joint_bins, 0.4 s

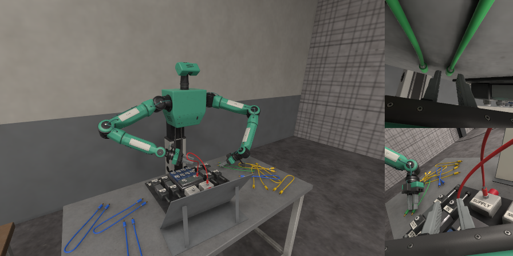R joints 23 73 -63 124 -150 -4 -144, 464 -197 165, 55 79 -29, 76 -61 -23, 28. L joints 79 33 -126 89 -40 60 -122, 411 126 25, -65 -42 -63, 54 -84 0, 28. Torso joints 787. Base. Camera 1347 -788 706, -79 53 -29, 56 83 1

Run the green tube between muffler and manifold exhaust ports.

127 128 129 129 128 128 128 64 126 127 127 125 128 127 126 64 128 128 128 128
